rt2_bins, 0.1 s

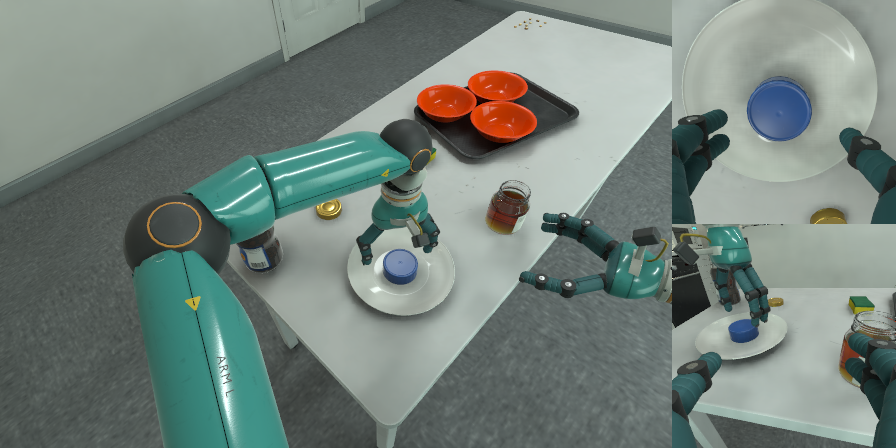R 533 -104 102, 52 83 -21, 85 -53 0, 107, tips 0 -63 145, 12 62 147, -12 61 147. L 569 124 62, 1 0 -100, -29 96 0, 95, tips 0 57 145, 12 -55 147, -12 -55 147. Camera 178 176 611, 64 8 -77, 3 -100 -9

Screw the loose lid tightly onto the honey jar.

0 132 117 124 128 129 121 37 128 128 128 128 128 128 128 128 128 141 140 132 128 128 139 58 128 128 128 128 128 128 128 128 128
